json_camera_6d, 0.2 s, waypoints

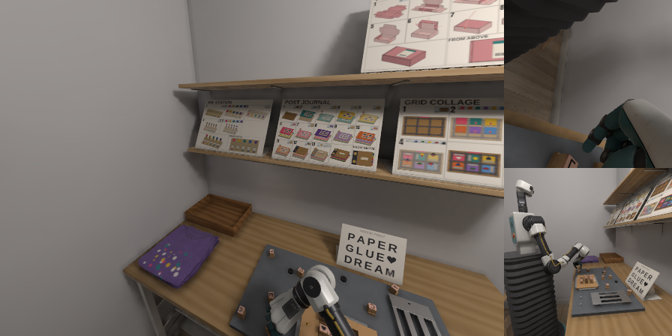R 79 505 545, -25 74 63, -78 23 -58, 17, tips 15 24 124, 16 69 125, 6 44 74, -10 40 66, -21 39 59. Base. Camera 757, 0 -93 -37
{"arm": {"position": [0.079, 0.505, 0.545], "rotation": [0.571, 0.634, -0.521, -0.783, 0.230, -0.578], "gripper": 0.017, "thumb": [0.015, 0.024, 0.124], "index": [0.016, 0.069, 0.125], "middle": [0.006, 0.044, 0.074], "ring": [-0.010, 0.040, 0.066], "little": [-0.021, 0.039, 0.059]}, "base": [0.000, 0.000, 0.000]}

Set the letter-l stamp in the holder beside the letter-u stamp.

{"arm": {"position": [0.069, 0.522, 0.557], "rotation": [0.580, 0.630, -0.516, -0.776, 0.236, -0.585], "gripper": 0.016, "thumb": [0.015, 0.024, 0.124], "index": [0.015, 0.069, 0.125], "middle": [0.006, 0.044, 0.074], "ring": [-0.010, 0.040, 0.066], "little": [-0.021, 0.039, 0.059]}, "base": [0.000, 0.000, 0.001]}
